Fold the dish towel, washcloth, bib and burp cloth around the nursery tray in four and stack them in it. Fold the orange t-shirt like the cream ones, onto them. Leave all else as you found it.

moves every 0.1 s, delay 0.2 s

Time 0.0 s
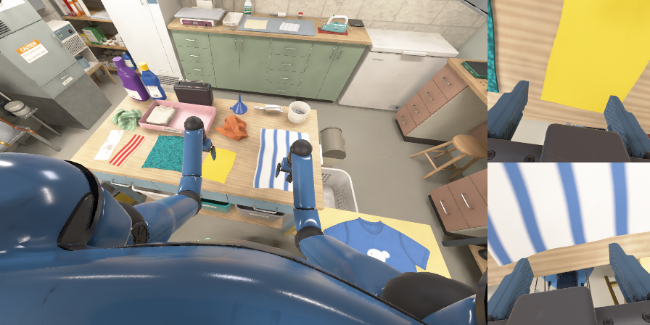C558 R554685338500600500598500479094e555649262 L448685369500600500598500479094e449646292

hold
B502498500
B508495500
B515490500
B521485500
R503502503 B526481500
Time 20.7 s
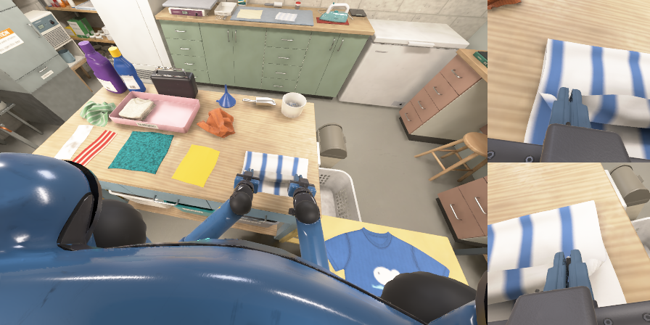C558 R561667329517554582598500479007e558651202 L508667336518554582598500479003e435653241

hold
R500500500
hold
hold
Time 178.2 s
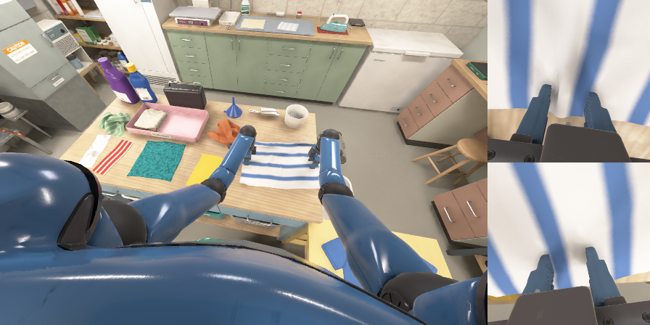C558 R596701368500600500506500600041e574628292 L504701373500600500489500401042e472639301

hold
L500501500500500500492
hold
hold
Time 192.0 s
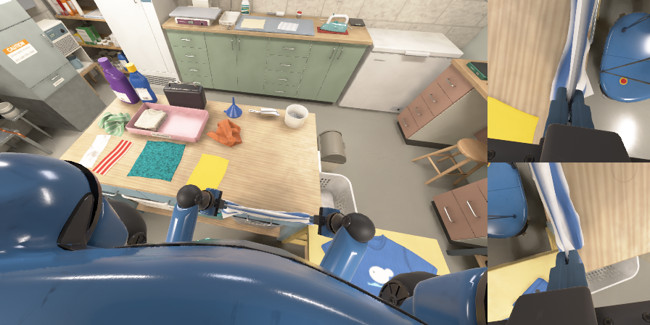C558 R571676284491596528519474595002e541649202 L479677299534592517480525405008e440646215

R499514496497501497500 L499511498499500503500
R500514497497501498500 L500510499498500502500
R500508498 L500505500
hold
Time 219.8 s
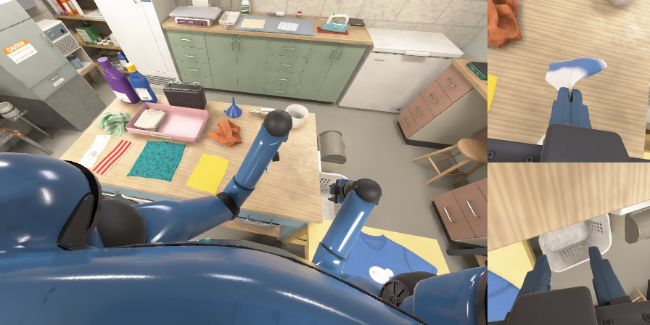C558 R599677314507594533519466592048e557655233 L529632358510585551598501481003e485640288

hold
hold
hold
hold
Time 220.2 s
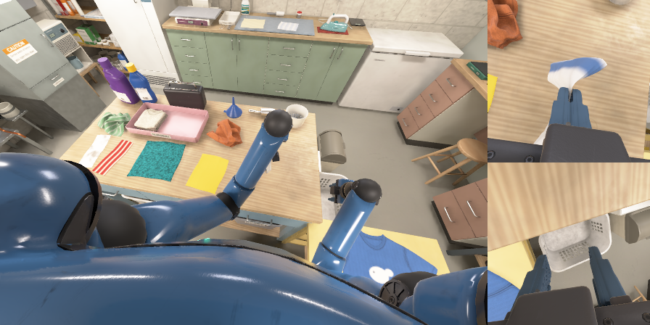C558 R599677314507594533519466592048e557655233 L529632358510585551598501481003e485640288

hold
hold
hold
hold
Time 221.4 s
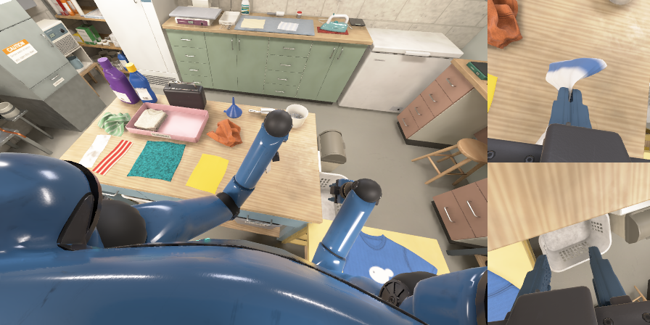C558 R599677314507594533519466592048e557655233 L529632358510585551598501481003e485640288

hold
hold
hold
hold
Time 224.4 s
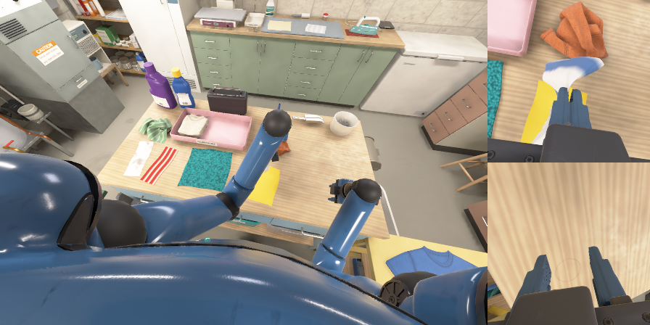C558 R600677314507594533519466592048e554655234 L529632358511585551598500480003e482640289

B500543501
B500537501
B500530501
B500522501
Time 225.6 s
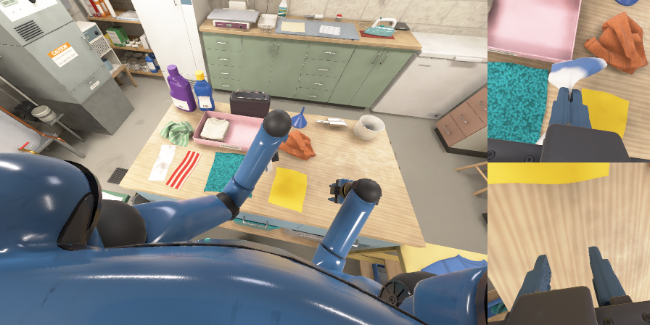C558 R599677314507594533519466592048e557655233 L529632358510585551598500480003e484640288

hold
hold
hold
hold
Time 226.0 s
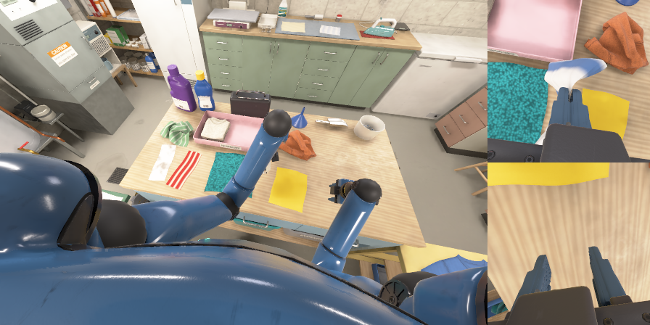C558 R600677314507594533518466592048e558655233 L529632358511585551598500480003e485640288

hold
hold
hold
hold
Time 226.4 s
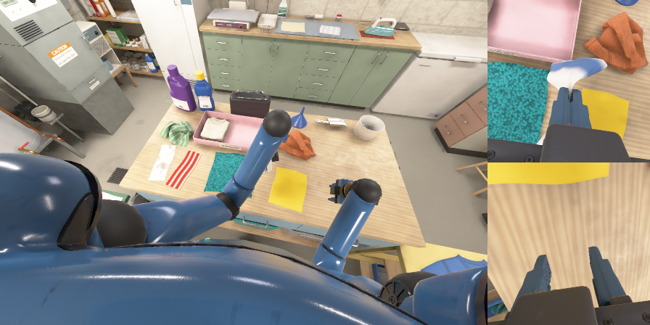C558 R599677314507594533519466592048e557655233 L529632358510585551598500480003e484640288

R500498500 L504498505500499499500
R500496500 L508496511499499498500
R500495500 L510495515499499497500
R500494500 L511494518500498497500
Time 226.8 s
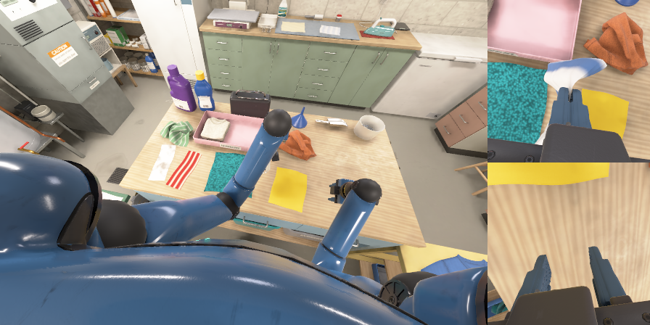C558 R599676315507594533519466592048e558655234 L530632360511585551598499481003e486639290

R500493500 L511494520500498496500
R500492500 L512494521499498496500
R500492500 L512495522499498496500
R500492500 L512495524499498495500
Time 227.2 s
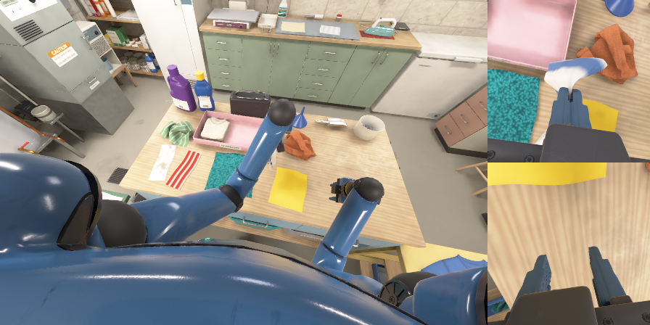C558 R599673314507594533519466592048e558655235 L536629369514585550598493484003e489634296

R500492500 L510496526499498495500
R500492500 L509497526499498495500
R499492500 L508498527499497495500
R499491500 L507499527499497494500
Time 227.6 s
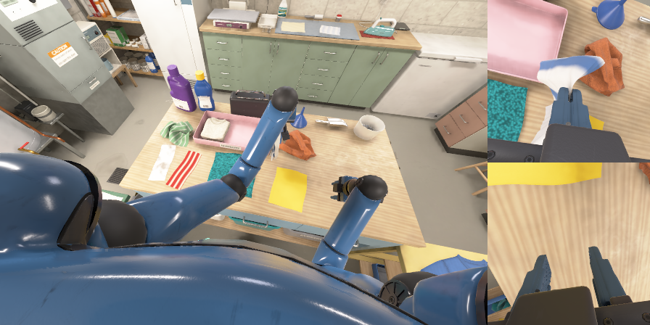C558 R599669314507594533519466592048e559655236 L541628380518585549598486487003e491628303

R500491499 L507499526498497493500
R500492499 L506500526498497493500
R500493500 L506500525498497494500
R500493500 L505500524498497494500
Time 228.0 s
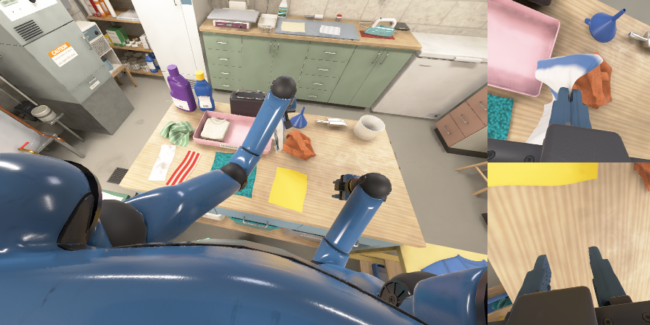C558 R599666314507594533519466592048e560655238 L544628391523585547597478492003e491622310

R500493500 L505501522499497495500
R500493500 L504501521499498495500
R500494500 L503501518499498496500
R500496500 L502501514499498497500
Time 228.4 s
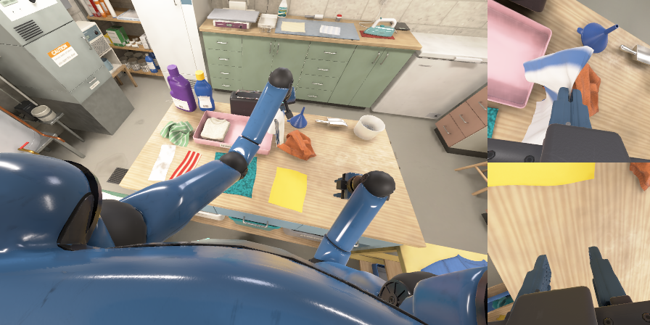C558 R599663314507594533519466592048e561654240 L546629403528584546595469497003e491615316

R499498499 L501501508
L500499502500500499500
R500499499 L500499499
hold
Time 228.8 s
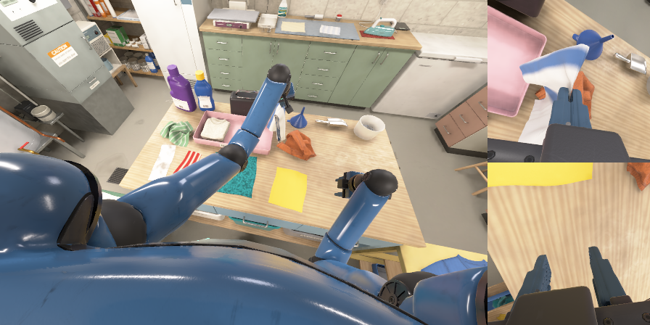C558 R599662314507594533519466592048e562654240 L547629407530584546594467499003e491612318

hold
hold
hold
L500499499
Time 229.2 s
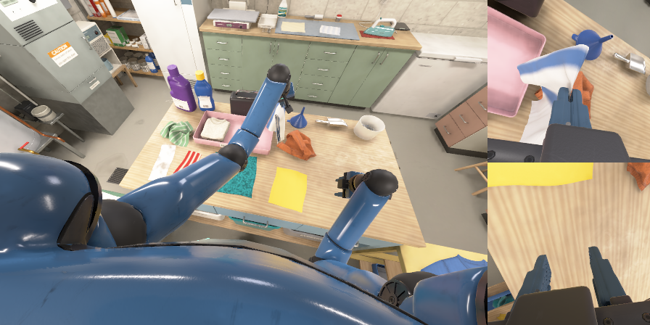C558 R599661314507594533519466592048e562654241 L547629407530584546594466499003e491612318

hold
hold
hold
R500502500 L500502500
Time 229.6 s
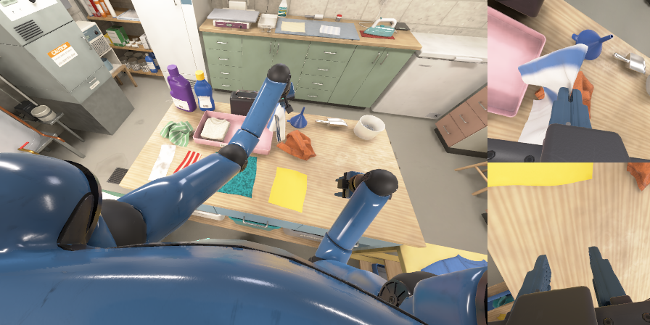C558 R599662314507594533519466592048e562654241 L547629407530584546594467499003e491613318

R500508500e500508500 L500508500e500509500
R500516500e500517501 L500516500e500518500
R500522500e500522500 L500522500e500523499
R500524500e499521498 L500524500e499523499
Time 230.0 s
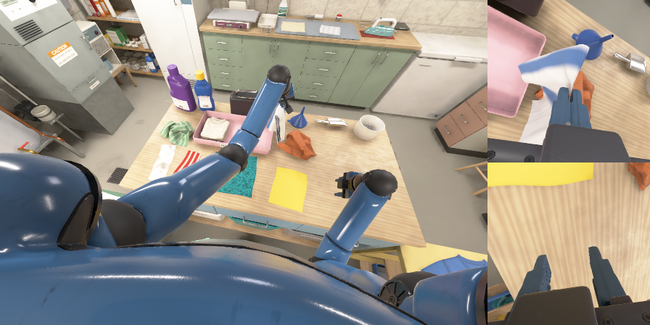C558 R600662314507594533519466592048e562656241 L547629407530584546594467499003e491614318

R500524500e498520497 L500523500e499522499
R500520500e499519499 L500520500e500520500
R499514499e501519502 L500514499e500518501
R499507499e502513504 L500506499e501512501
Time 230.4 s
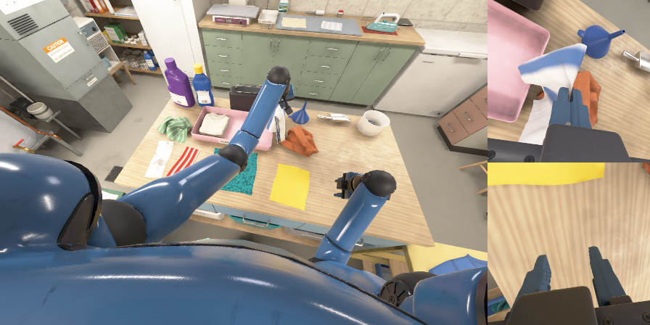C558 R599663314507594533519466592048e561654240 L547631407530584546594467499003e490613318

R500501500
hold
hold
hold
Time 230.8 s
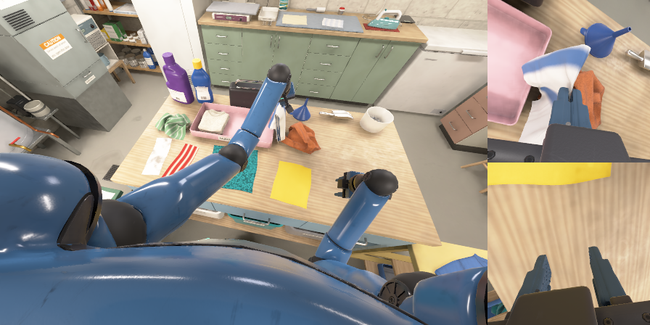C558 R599661314507594533519466592048e562654241 L547629407530584546594467499003e491612318

hold
hold
hold
hold
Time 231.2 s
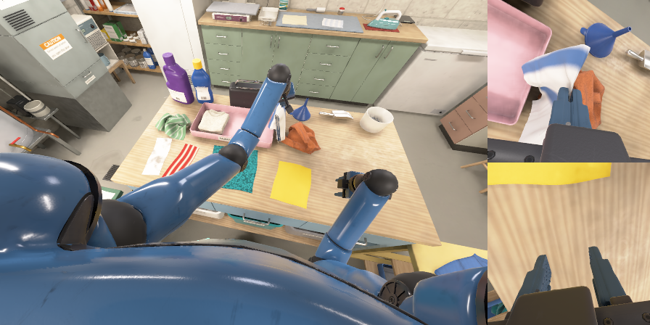C558 R599661314507594533519466592048e562654241 L547629407530584546594467499003e491613318

hold
hold
hold
hold
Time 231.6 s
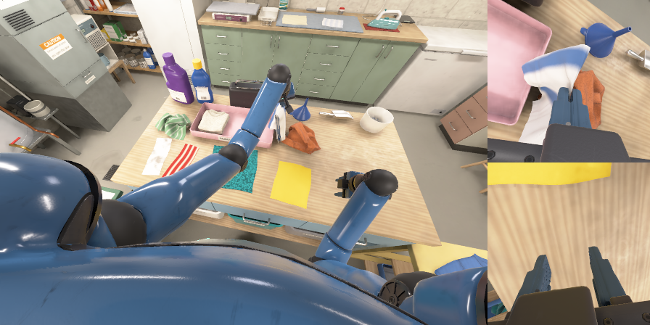C558 R599662314507594533519466592048e562654241 L547629407530584546594467499003e491613318

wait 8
L501493500501500501500
L503487499501501503500
L505484498501501505500
L505485497502501506500
L505487497502501507500
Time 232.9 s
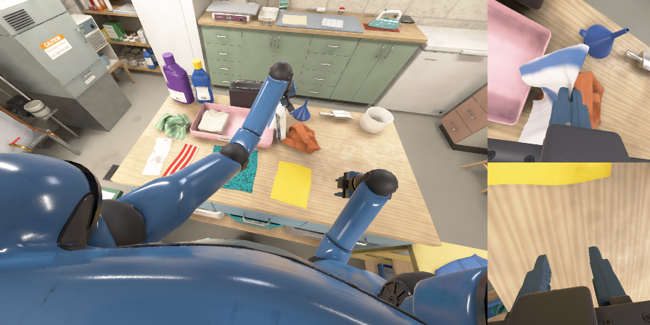C558 R599661314507594533519466592048e562654240 L548625406528584546595470498003e493609319

L505489497502501507500
L505492497502502508500
L506495497502502508500
L506499497502501507500
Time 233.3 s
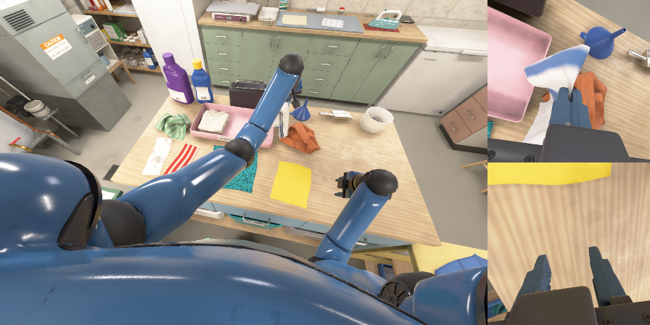C558 R599662314507594533519466592048e562654241 L550620405520585548598480495003e498605319

L505503496502501507500
L505508496502502507500
L504512497502502507500
L503514497502501506500
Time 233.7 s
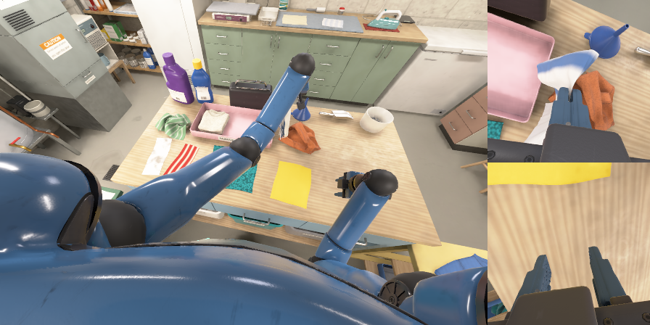C558 R599662314507594533519466592048e562654241 L553621404510586551599493492003e501603317

L502513497501501504500
L501508498
hold
hold
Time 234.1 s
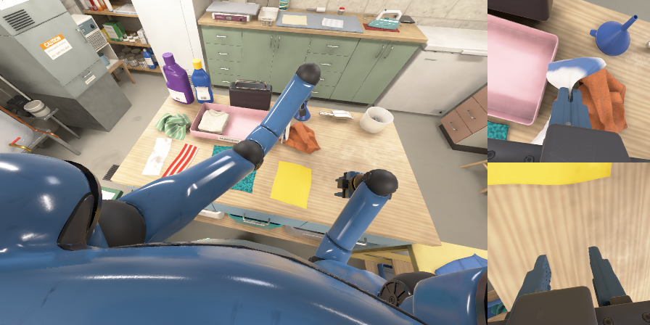C558 R599662314507594533519466592048e562654241 L554627403506585552600499490003e502604315

hold
hold
hold
L499501500
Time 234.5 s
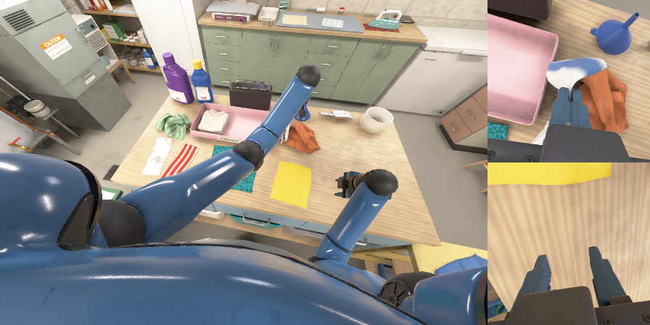C558 R599662314507594533519466592048e562654241 L554627403506585552600499490003e502605315

L494503501501500501500
L489505503501499502500
L485507504500499502500
L483509505500499502500
L481510506501498503500
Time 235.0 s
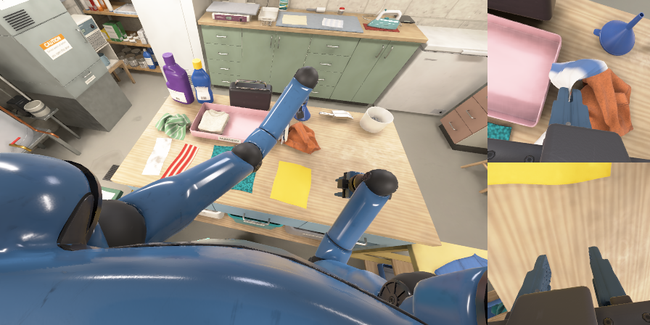C558 R599662314507594533519466592048e562654241 L551628404504585553600501491003e501607315

L480510506
L478510506
L476511506500501501500
L476510507
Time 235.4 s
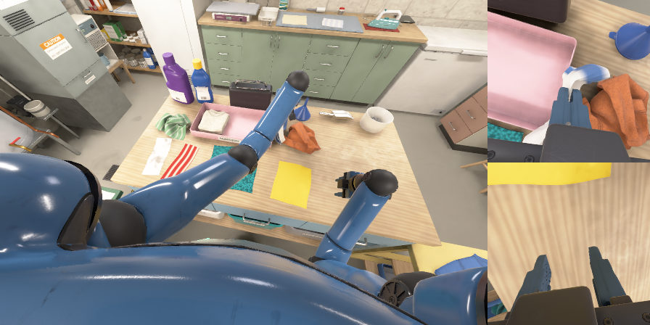C558 R599662314507594533519466592048e562654241 L542633406500585553600504493003e496612315

L475510508
L475511507500501500500
L475512507
L476513506499501500500
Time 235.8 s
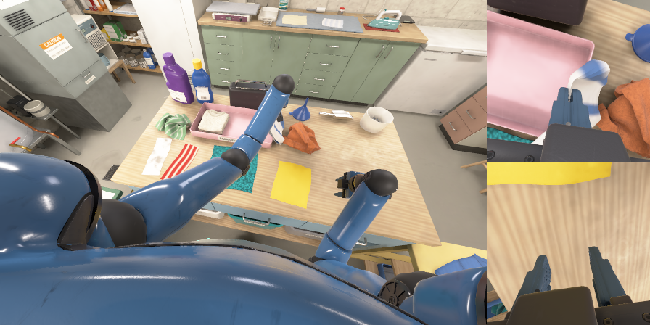C558 R599662314507594533519466592048e562654241 L530639410501585553599505491003e489617315

L477513506499502499500
L478515506498501499500
L479515505498501499500
L481514504498501499500
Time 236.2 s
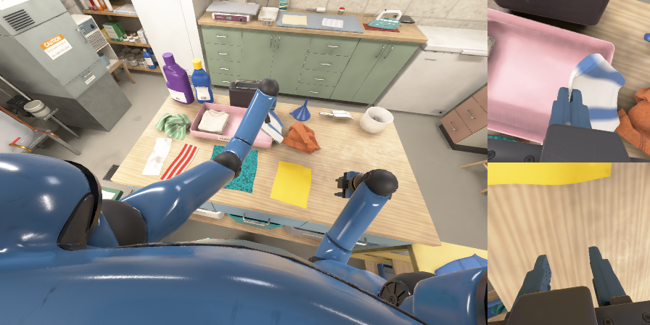C558 R599662314507594533519466592048e562654241 L520645413503586551599503489003e483621316

L482514504498501499500
L484513504499501499500
L485513504499501499500
L487512503499501499500
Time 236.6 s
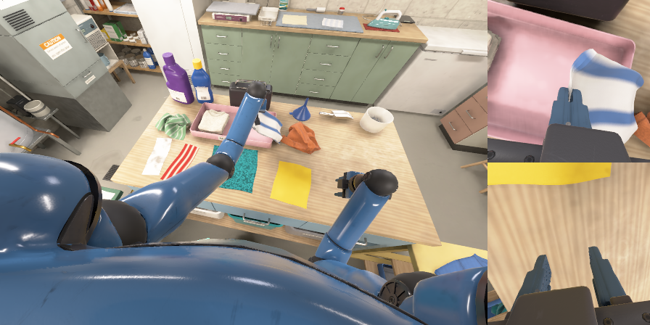C558 R599662314507594533519466592048e562654240 L512651415505587549599501488003e478623316

L489510502499501499500
L494505500
hold
L500499500
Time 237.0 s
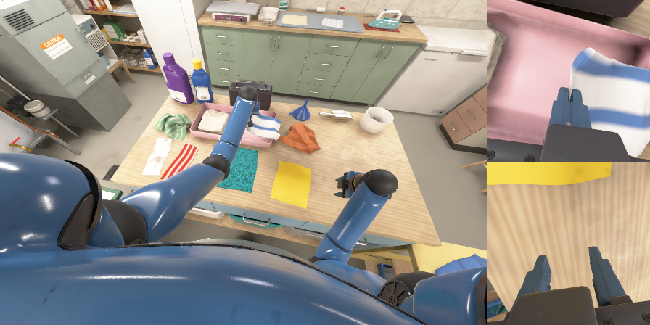C558 R599662314507594533519466592048e562654240 L507656416507588548599499486003e475625316

hold
hold
hold
hold
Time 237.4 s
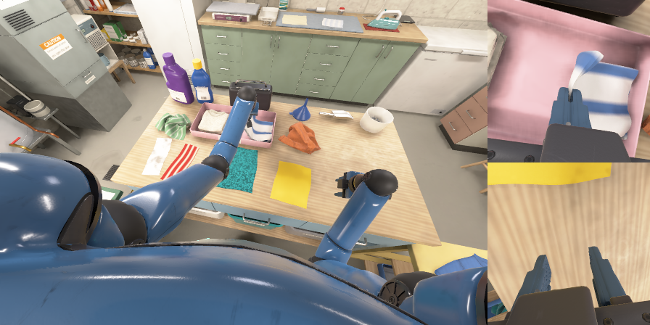C558 R599662314507594533519466592048e562654241 L507656416507588548599500486003e475625316

hold
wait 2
L495504501499500498500
L490509503499500496500
L486512504499501495500
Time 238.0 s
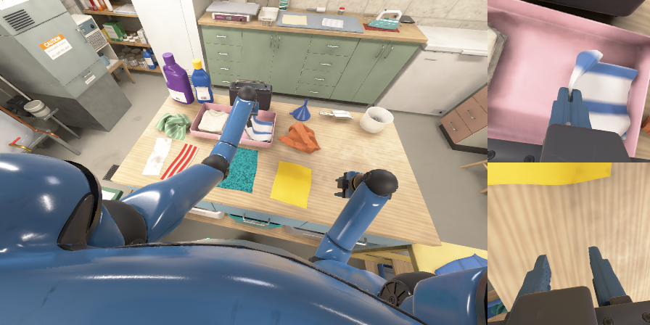C558 R599662314507594533519466592048e562654241 L506656416508588547599498486003e474625316

L485513504499501494500
L484514504499501493500
L483515504499501493500
L484515504499502492500
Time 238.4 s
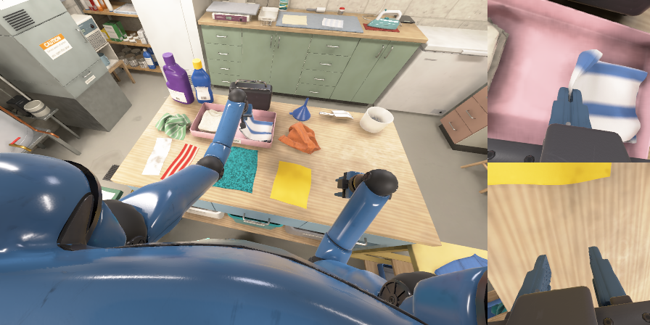C558 R599662314507594533519466592048e562654240 L499663418518587545598488485003e468627316

L485515504498502492500
L486515504497501491500
L487514504497501490500
L487513503497501490500
